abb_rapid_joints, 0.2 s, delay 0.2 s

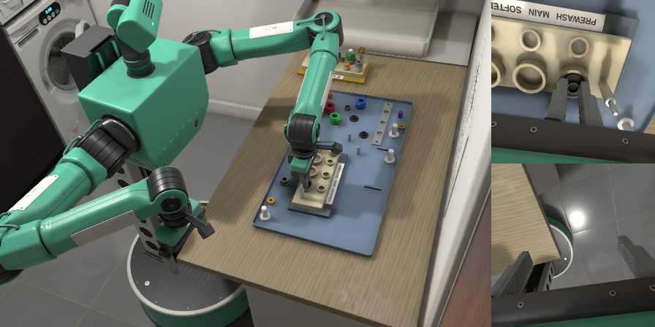R joints 140 71 -120 120 -68 98 -134, 440 -373 245, 0 0 -100, 0 -100 0, 110. L joints 100 27 -103 107 -85 79 -93, 525 58 69, 0 0 -100, 13 -99 0, 15. Torso joints 578. Base. Camera 956 -796 1161, -42 56 -72, 86 49 -12
T_ROB_R: MoveAbsJ [140.2,71.1,-119.7,120.0,-68.0,98.4,-133.7], vmax, fine, tool0;
T_ROB_R: g_MoveTo 110.0;
T_ROB_L: MoveAbsJ [99.6,26.8,-102.8,107.4,-84.7,79.4,-93.2], vmax, fine, tool0;
T_ROB_L: g_MoveTo 14.5;
Set_torso [578.2];
Set_base [0.0,0.0,0.0];

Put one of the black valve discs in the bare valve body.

T_ROB_L: MoveAbsJ [99.3,26.8,-103.0,107.2,-85.0,79.2,-93.3], vmax, fine, tool0;
T_ROB_L: g_MoveTo 29.5;
Set_base [0.0,0.1,0.0];
